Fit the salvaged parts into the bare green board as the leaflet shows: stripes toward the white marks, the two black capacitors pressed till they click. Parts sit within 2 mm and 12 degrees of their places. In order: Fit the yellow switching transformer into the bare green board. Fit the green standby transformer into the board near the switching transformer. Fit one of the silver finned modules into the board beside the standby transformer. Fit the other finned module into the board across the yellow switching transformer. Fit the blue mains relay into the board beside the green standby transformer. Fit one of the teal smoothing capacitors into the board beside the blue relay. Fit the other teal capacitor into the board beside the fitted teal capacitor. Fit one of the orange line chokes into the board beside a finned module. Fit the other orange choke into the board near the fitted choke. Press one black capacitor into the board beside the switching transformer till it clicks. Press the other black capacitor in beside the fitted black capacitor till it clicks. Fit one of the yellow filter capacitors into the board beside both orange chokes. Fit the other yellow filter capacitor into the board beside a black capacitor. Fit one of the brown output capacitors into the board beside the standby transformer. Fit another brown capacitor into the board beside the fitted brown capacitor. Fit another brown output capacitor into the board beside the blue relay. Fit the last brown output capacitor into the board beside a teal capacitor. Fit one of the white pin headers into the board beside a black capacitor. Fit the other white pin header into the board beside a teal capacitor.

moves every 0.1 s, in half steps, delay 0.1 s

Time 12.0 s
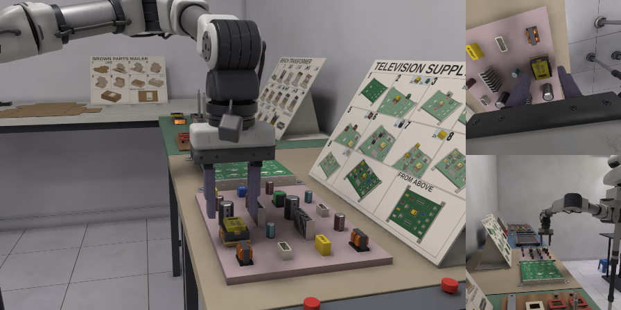C515 R501557384500600500402500478049e463480463

R504502501
R504512501
R502512500
hold
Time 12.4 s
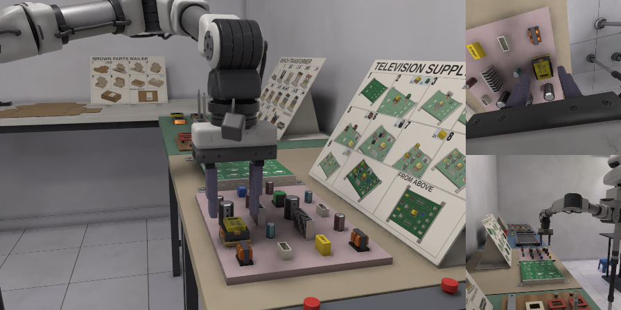C515 R502559384500600499403500477049e463481463

R500502500
hold
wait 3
R502506500
R502516500
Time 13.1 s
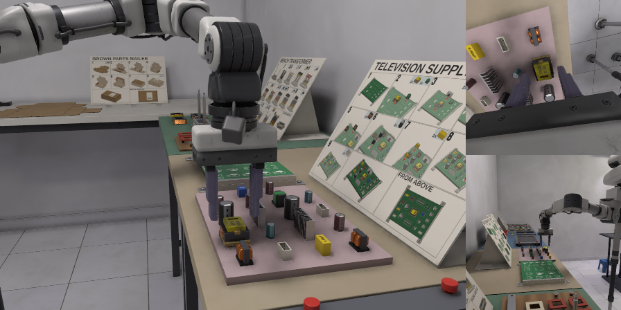C515 R502559384500600499403500477049e463481463

R500524500
R500528500
R500522500
R500516500
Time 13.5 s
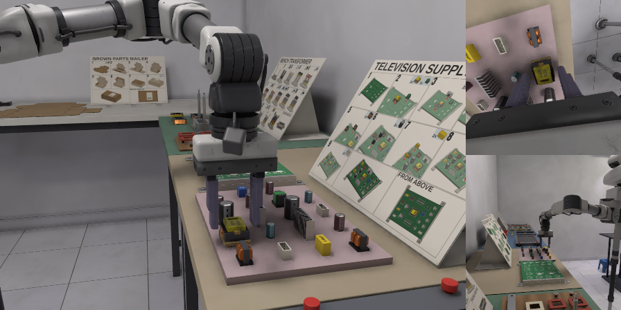C515 R502564384500600499403500477049e464484463

hold
hold
R500500498
R500500500500500500460
R500500500500500500460
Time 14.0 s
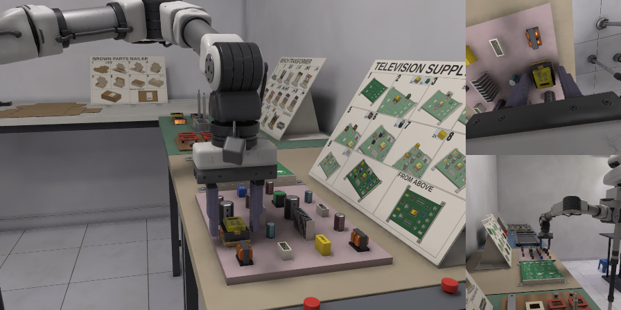C515 R502565384500600499403500477049e465484462

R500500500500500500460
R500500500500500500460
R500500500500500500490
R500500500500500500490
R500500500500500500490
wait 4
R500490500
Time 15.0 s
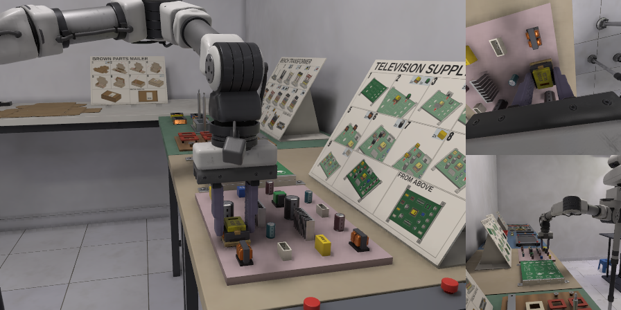C515 R502565384500600499403500477035e465484463

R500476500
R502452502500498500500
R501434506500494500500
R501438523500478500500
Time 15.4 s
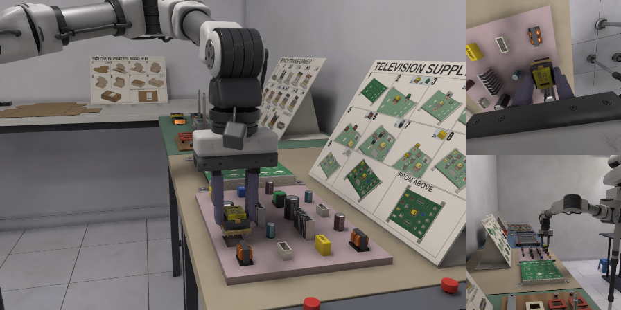C515 R502557385500600499403500476036e463480463

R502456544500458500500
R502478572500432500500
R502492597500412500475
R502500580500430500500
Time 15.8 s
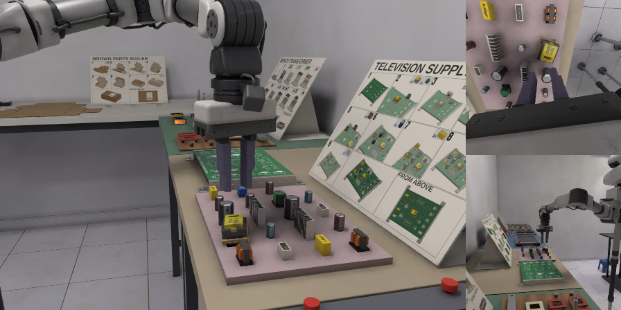C515 R502551397501600499422500438025e454474471

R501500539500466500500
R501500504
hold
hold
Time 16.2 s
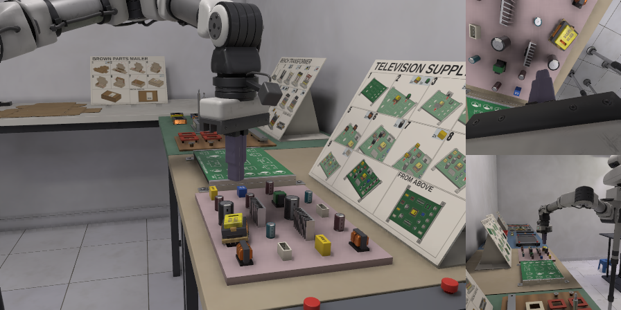C515 R503551402501600499432500427000e451473473

hold
R499506494500506500540
R499514485500516498540
R499522469501540496540
